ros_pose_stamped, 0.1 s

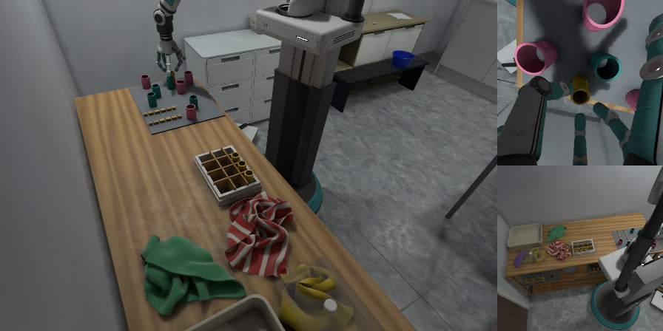R 306 -562 90, 0 0 -100, 59 -81 0, 42, tips 0 -29 147, 113 -37 129, 17 23 147, -17 23 146, -112 -36 129. Base. Camera 1054 738 769, -54 -50 -68, -71 70 5
pose: {position: {x: 0.3058, y: -0.5619, z: 0.0904}, orientation: {x: 0.951, y: 0.310, z: 0.001, w: 0.000}}
gripper: {position: 0.0418}
thumb: {thumb_x: 0.0000, thumb_y: -0.0291, thumb_z: 0.1465}
index: {index_x: 0.1128, index_y: -0.0366, index_z: 0.1289}
middle: {middle_x: 0.0169, middle_y: 0.0233, middle_z: 0.1466}
ring: {ring_x: -0.0168, ring_y: 0.0233, ring_z: 0.1465}
little: {little_x: -0.1124, little_y: -0.0365, little_z: 0.1291}
base: {forward: 0.0000, left: 0.0000, turn_left: 0.000}

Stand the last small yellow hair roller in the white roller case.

pose: {position: {x: 0.3054, y: -0.5616, z: 0.0878}, orientation: {x: 0.951, y: 0.310, z: 0.001, w: 0.000}}
gripper: {position: 0.0404}
thumb: {thumb_x: 0.0000, thumb_y: -0.0283, thumb_z: 0.1457}
index: {index_x: 0.1129, index_y: -0.0365, index_z: 0.1288}
middle: {middle_x: 0.0161, middle_y: 0.0219, middle_z: 0.1466}
ring: {ring_x: -0.0159, ring_y: 0.0219, ring_z: 0.1465}
little: {little_x: -0.1123, little_y: -0.0366, little_z: 0.1293}
base: {forward: -0.0001, left: 0.0001, turn_left: 0.000}
